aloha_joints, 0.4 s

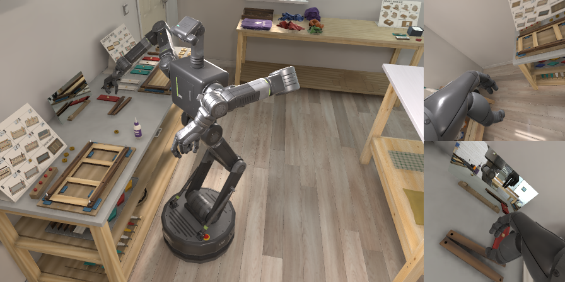R joints 57 122 -89 117 51 -37 74, 207 -628 118, 1 1 -100, 64 -77 0, 30, tips 15 24 124, 24 69 125, 7 69 125, -10 40 66, -22 39 59. L joints 27 128 -19 118 -50 49 172, 330 394 362, 0 0 -100, -95 30 0, 46, tips 15 -16 124, 24 -77 125, 6 -77 125, -10 -40 66, -22 -39 60. Torso joints 385. Base. Camera 822 1151 1119, -50 -61 -62, -78 62 1
[0.468, 2.232, -0.326, 2.062, -0.865, 0.850, 3.005, 0.48, 0.015, -0.016, 0.124, 0.024, -0.077, 0.125, 0.006, -0.077, 0.125, -0.010, -0.040, 0.066, -0.022, -0.039, 0.060, 1.000, 2.137, -1.560, 2.042, 0.891, -0.652, 1.289, 0.31, 0.015, 0.024, 0.124, 0.024, 0.069, 0.125, 0.007, 0.069, 0.125, -0.010, 0.040, 0.066, -0.022, 0.039, 0.059, 0.385, 0.000, 0.000, 0.000]

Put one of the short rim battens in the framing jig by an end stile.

[0.468, 2.231, -0.326, 2.062, -0.865, 0.850, 3.005, 0.48, 0.015, -0.016, 0.124, 0.024, -0.076, 0.125, 0.006, -0.077, 0.125, -0.010, -0.040, 0.066, -0.021, -0.039, 0.059, 1.033, 2.109, -1.685, 1.984, 0.785, -0.573, 1.347, 0.31, 0.015, 0.024, 0.124, 0.024, 0.068, 0.125, 0.007, 0.068, 0.125, -0.010, 0.040, 0.065, -0.021, 0.039, 0.059, 0.385, 0.000, 0.000, 0.000]
